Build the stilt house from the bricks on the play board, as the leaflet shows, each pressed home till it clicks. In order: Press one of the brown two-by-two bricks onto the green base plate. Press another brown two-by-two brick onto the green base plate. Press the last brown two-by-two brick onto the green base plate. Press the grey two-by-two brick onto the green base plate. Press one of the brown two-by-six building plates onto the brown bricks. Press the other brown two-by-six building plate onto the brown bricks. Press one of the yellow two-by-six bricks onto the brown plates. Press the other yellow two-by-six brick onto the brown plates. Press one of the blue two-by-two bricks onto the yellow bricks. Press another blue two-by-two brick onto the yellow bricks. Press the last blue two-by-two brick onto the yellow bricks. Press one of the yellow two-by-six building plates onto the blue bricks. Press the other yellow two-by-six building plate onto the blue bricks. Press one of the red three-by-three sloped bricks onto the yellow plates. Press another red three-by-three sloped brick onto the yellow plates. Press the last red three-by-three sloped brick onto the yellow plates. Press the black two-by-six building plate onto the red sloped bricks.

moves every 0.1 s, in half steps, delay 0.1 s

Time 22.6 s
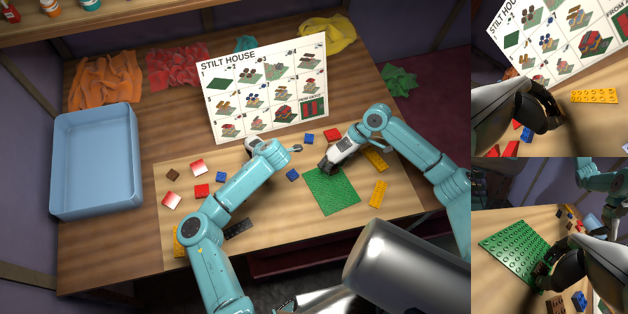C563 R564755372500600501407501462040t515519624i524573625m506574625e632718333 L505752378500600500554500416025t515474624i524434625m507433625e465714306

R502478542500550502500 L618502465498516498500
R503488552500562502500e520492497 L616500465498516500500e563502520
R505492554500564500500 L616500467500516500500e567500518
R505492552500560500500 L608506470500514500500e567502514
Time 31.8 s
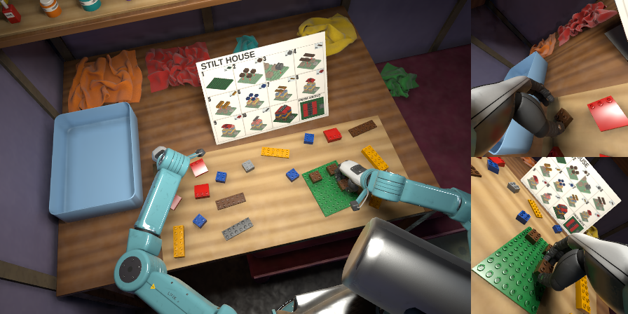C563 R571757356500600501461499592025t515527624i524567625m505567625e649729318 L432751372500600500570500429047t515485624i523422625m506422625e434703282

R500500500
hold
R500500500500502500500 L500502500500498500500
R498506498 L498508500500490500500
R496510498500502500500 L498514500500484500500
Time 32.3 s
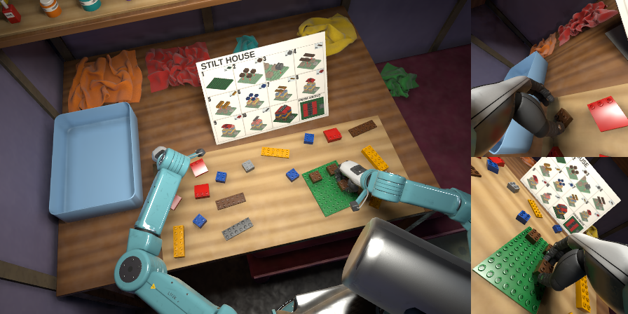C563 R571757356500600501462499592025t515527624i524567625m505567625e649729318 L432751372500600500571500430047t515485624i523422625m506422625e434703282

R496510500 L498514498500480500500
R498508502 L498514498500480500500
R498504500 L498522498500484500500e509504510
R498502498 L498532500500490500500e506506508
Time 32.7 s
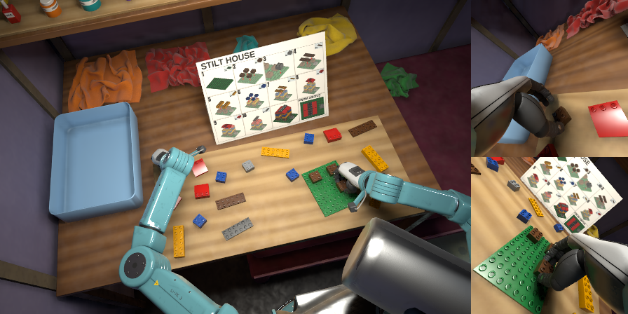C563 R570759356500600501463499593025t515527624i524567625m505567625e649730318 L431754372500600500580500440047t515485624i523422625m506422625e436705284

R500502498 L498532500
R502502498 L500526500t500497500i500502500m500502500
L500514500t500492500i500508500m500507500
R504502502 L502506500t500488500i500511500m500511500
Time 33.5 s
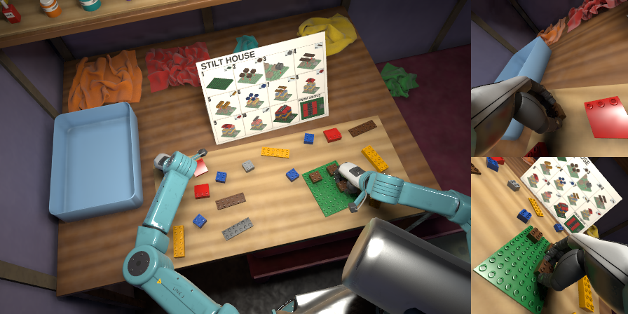C563 R570759356500600501463499593025t515527624i524567625m505567625e649730318 L431761372500600500582500443029t515476625i524432626m506432625e437707285

R500524500 Lt504463484i498518494m499516493
R500526500 L500502502m499517493
R500526500498500498500 Lt504463484i497521493m499520492
hold
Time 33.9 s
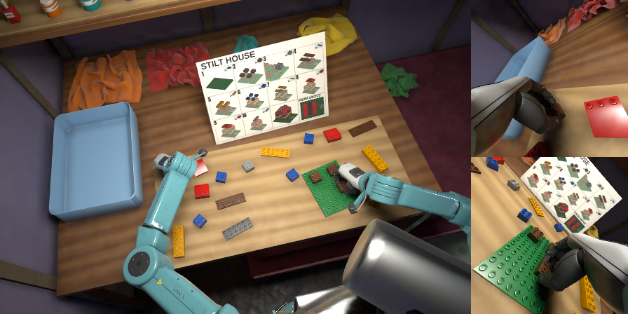C563 R570760356499600502463498593025t515526624i524566625m505566624e649730317 L431761371500600500582500443025t516472623i524432625m506432625e437707285

hold
R500526498 Lt504464484m500518492
Lt503466486i498519494m500517493
Lt503468487i498518494m500516493
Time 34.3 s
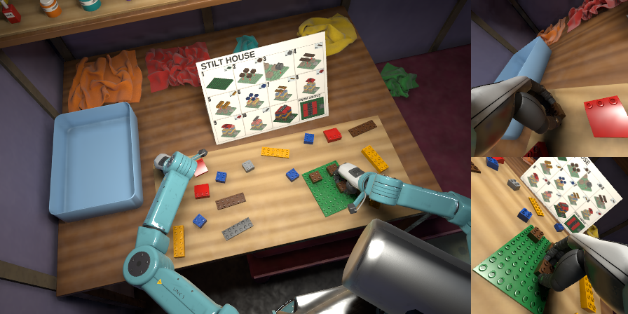C563 R570760356500600502463498593025t514526624i524566625m505566624e649731317 L431761371500600500582500443025t515473624i523433625m506433625e437707285

Lt503469488i498517495m499516494
L498502504t503470488m499515494
Lt503471489i498516495
Lm499514494
Lt503472489
Lt503472490i498515495
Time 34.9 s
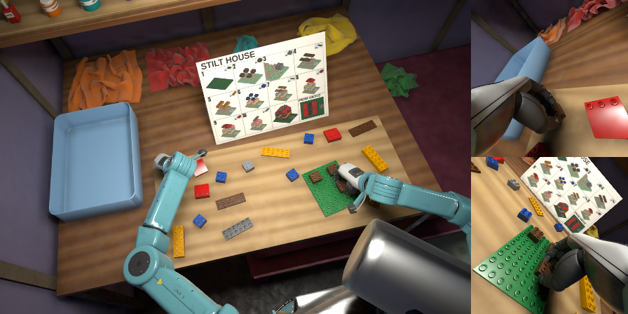C563 R570760356500600502463498593025t514526624i524566625m505566624e649731317 L431761372500600500582500443026t515473624i524433625m506432625e437707285

R500520498t505537485i498483494m500484494 L500496502t504465485i497519493m500518492
R500508498t505535486i498483495m500485494 L502484502t504463484i497520493
R500502498t502518495i499491498m500492498 L520470499500502500500t504463483m499519492
R500502498t499500500i500499500m500499500 L550460493500506500500
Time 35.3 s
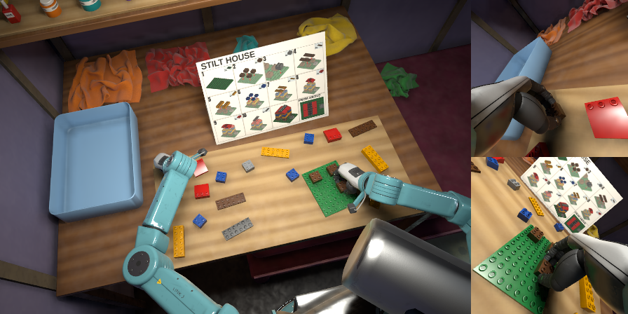C563 R570760356500600501463499593025t515526624i524566625m506567624e649730317 L431759372500600500582500443025t516473624i523433625m507433625e437707285

R500502498t500499500i500501500m499500500 L581462487500510500500
R500502500t500499500i500501500m500501500 L605476482498514500500
R500494500t500499499i500502499m500502499 L619490479498516500500e513502515
R500482500t500498499i500502499m500503499 L625496479498516500500
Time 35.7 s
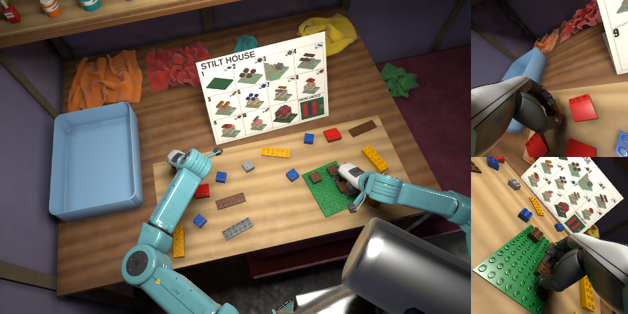C563 R570760356500600500463500593030t515523624i524568625m505568625e649730317 L447752369500600500578500437025t516473624i523433625m505433625e437706286

R512466499t500491500i500509500m500510500 L625498479500516500500
R534454498i500510501 L625502479500516498500
R566454494t500494501i500507501m501506501 L625500479498516498500e540512538
R596462490 L625498479498518500500e547510543
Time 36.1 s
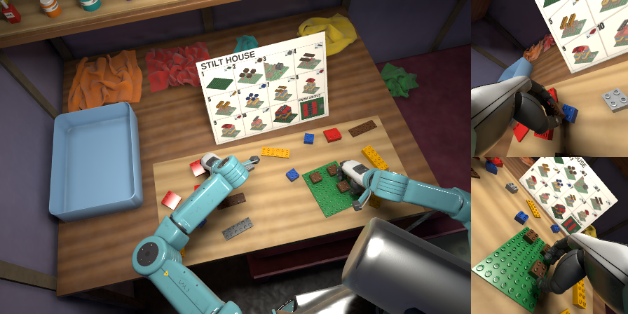C563 R573753356500600501463500593044t515517624i524575625m505576625e651727318 L473751365500600501570501428025t516473624i523433625m505433625e442709291

R616468489t501500500e615426441 L625498479500518500500e553512545
R622470489 L625500479500516498500e561514545
R614472489498500500500 L623498479498516500500
R602476490 L623498479498516500500
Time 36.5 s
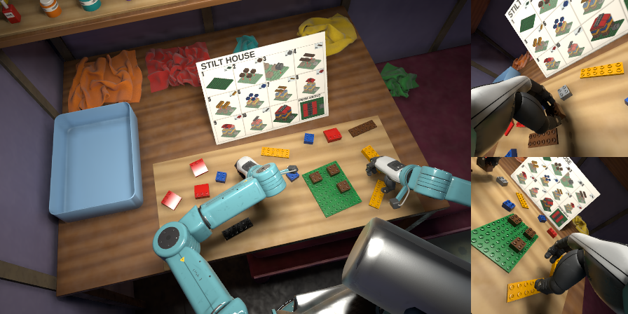C563 R596746354500600501462499593047t515515624i524578625m506578625e673712307 L500751360500600500560500420025t516473624i523433625m505433625e453711300

R578486493 L623500479500516500500
R546496495 L623500479500516498500t503463484i498521493e584504537
R520504499 L625500479500516498500e583474541
R508506502 L623500479500516498500e583446545
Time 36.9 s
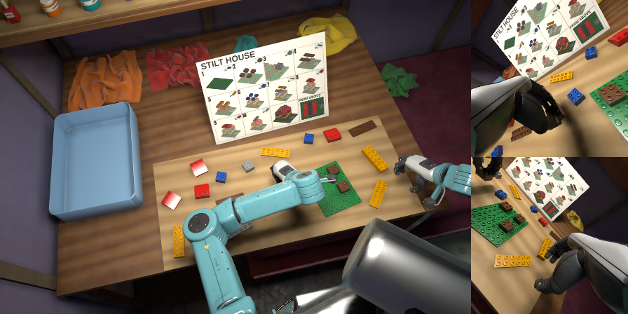C563 R612742352500600500462500593047t515515624i524578625m506578625e685692293 L526751355500600500550500414025t515473624i523433625m505433625e471713309

R502506500 L613506479500516500500e580452535
R500504500 L595518482500514500500e575482518
L567524488500510498500e556504505
L538524494
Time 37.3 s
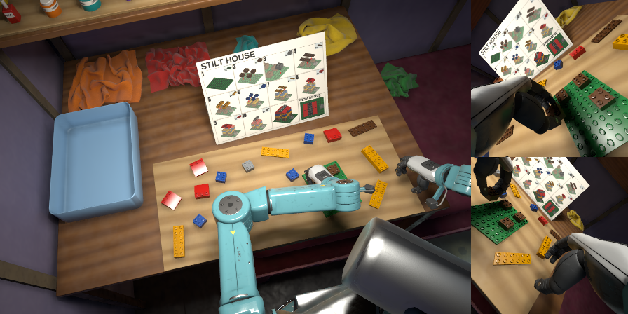C563 R613743352500600500462500593047t515515624i524578625m506578625e686691292 L550752351500600500541500409025t515473624i523433625m505433625e488705316

L514518497500502498500
L504510500
L500506500
hold
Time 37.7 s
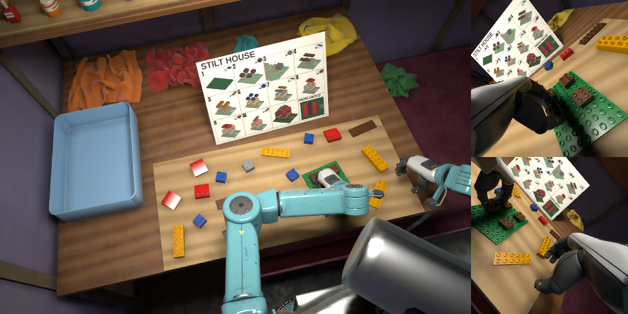C563 R613743352500600500463500593047t515515624i524578625m506578625e686691292 L555756350501600500538500408025t515473624i523433625m505433625e492707316

hold
hold
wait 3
Lt502463484
L500500498
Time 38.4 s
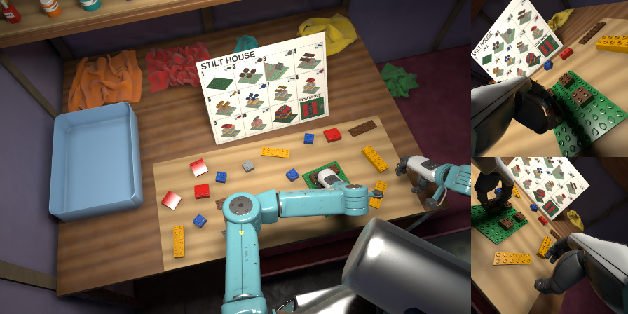C563 R613743352500600500463500593047t515515624i524578625m506578625e686691292 L555756350501600500538500408025t515473624i523433625m505433625e492707316

hold
hold
hold
L504506498500500502500
